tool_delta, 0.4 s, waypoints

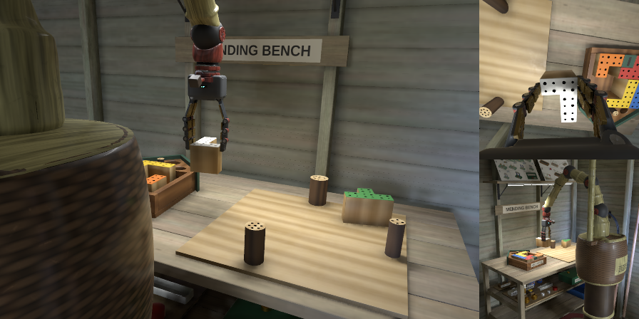R -83 201 918, -1 100 -1, -97 0 24, 78. Base. Camera 1240, 1 26 97, 100 -3 0

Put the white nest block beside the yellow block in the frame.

R467546500500500422490 B500500500
